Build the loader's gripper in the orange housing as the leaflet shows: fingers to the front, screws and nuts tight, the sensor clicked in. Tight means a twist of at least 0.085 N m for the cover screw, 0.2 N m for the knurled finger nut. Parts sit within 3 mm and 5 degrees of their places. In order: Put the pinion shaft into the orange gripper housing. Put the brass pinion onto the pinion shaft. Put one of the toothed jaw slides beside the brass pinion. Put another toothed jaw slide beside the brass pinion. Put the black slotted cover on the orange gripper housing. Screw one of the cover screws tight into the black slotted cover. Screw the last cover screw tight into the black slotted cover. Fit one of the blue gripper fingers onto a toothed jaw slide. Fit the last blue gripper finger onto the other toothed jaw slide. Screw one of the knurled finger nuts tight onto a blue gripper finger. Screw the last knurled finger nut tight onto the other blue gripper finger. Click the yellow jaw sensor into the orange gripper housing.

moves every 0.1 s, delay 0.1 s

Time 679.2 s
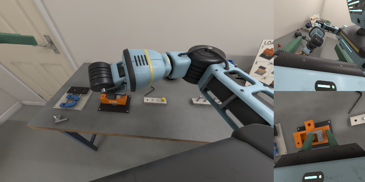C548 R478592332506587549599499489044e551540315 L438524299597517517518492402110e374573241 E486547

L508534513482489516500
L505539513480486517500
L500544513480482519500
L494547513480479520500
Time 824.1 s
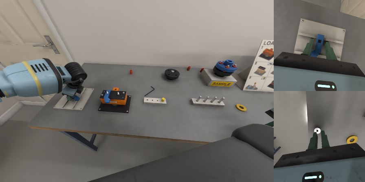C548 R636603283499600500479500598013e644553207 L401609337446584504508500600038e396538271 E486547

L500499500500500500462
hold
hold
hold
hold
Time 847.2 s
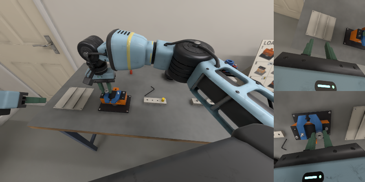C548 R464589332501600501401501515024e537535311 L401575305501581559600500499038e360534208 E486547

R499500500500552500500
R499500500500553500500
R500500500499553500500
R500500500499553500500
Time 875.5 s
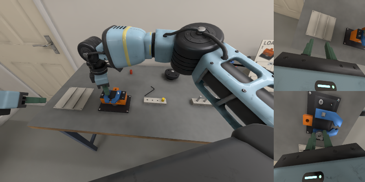C548 R463589332500600501531501405035e536527309 L401575305501581559600500499038e360534208 E486547

hold
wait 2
R501494500
R503487501
R512481501500496500500
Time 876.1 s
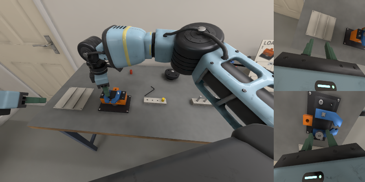C548 R464587332500600501531501405041e537525309 L401575305501581559600500499038e360534208 E486547

R522481501500492500500
R536482503500488500500
R547485503500485500500
R553488502500483500500
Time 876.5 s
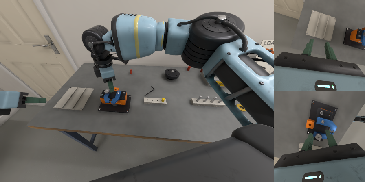C548 R475580333500600501543501410041e552520311 L401575305501581559600500499038e360534208 E486547

R555491501500482500500
R555494501500482500500
R555495500500482500500e555497495
R556496499500481499500
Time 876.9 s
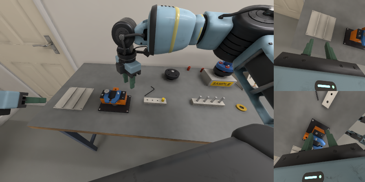C548 R498576333500600501565501424041e575519311 L401575305501581559600500499038e360534208 E486547

R556497497500481499500
R556498496500482500500
R555499496500482500500
R555499495500482499500
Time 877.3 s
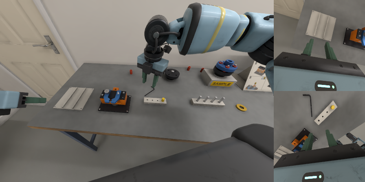C548 R519575332500600501582501442041e593520307 L401575305501581559600500499038e360534208 E486547

R555499494500482499500e547507476
R555500493500482500500e545509473
R555501492500481500500e544512470
R554501492500481500500e541515468
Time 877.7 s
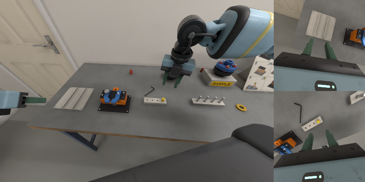C548 R543575329500600501594501466041e614524297 L401575306501581559600500499038e360534208 E486547

R554501491500482499500e538516466
R554501489500482499500e535515463
R554500489500482499500
R554502487500482499500
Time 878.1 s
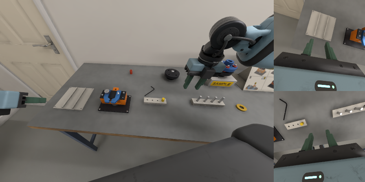C548 R567575324499600501600501493041e631531282 L401575305501581559600500499038e360534208 E486547

R554502487500482499500
R553502486500481499500
R553502485500482500500
R553502484500482500500
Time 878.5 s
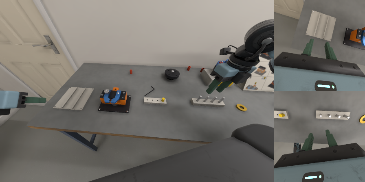C548 R590576318500600500598500520041e642540265 L401575305501581559600500499038e360534208 E486547

R553502484500482499500
R552503483500482499500
R552503482500482499500
R552503481500482499500e505508461
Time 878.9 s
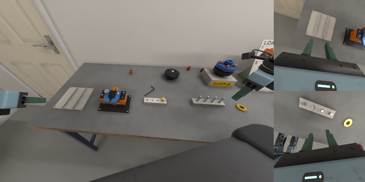C548 R612577311499600500589501545041e647548247 L401575305501581559600500499038e360534208 E486547

R551503480500482499500e503500462
R551503480500482499500e501492463 Le500499499
R550503479500482499500e499486465
R550504478500482499500e498483466
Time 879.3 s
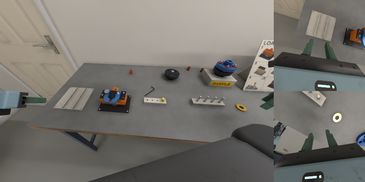C548 R637579301499600500572501570041e648547227 L401575305501581559600500499038e360534208 E486547

R550503478500482500500e496477468
R550503477500483500500e495475472
R549504476500483499500
R549502476501483499500
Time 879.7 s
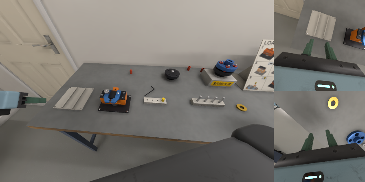C548 R659581290499600500552501585041e646539215 L401575305501581559600500499038e360534208 E486547

R549504475500483499500
R549504474500483499500
R549504473500483499500e499502495
R549504473500483499500e500503499
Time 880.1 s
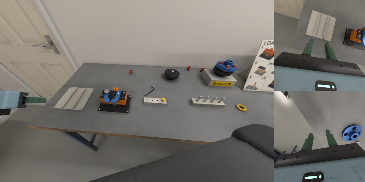C548 R680582279500600500529500596041e645538211 L401575305501581559600500499038e360534208 E486547

R548504473500483499500e500501501
R547505472500483499500e502500506
R546504472500483499500e503500510
R542504474499485499500
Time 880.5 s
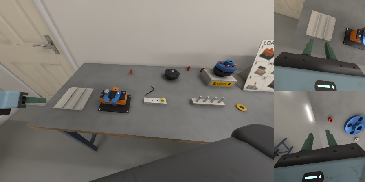C548 R697584268500600500508500600041e646539212 L401575305501581559600500499038e360534208 E486547

R535504478499488499500
R521503487500493499500
R507501496500497499500
hold
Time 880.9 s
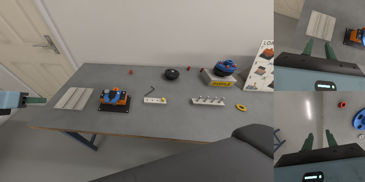C548 R712586258500600500490500600041e647539217 L401575306501581559600500499038e360534208 E486547

hold
R505500498500499500500
R509501495500497500500
R507501497
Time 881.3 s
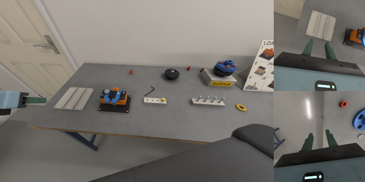C548 R712586258500600500489500599041e647538218 L401575306501581559600500499038e360534208 E486547

hold
hold
hold
R500500499
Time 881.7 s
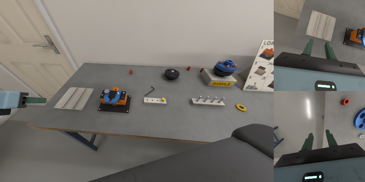C548 R714586257500600500487500599041e647538220 L401575306501581559600500499038e360534208 E486547

B500497502
B500492506
R501501501 B499486512
B499480516
